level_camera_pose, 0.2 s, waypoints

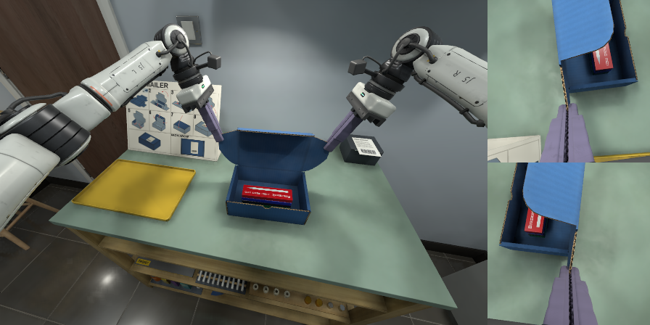R 251 310 416, -34 94 3, 16 2 99, 2. L -77 310 463, 34 94 -7, -13 -2 -99, 2. Base. Head 10 42. Camera 1318, 0 67 74, 100 0 0
R563577354466594503516502599002 L481577366534594493487498401002 B500500500 E500500

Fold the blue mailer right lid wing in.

R562577351467594510531501595000 L480577363534594500503499400000
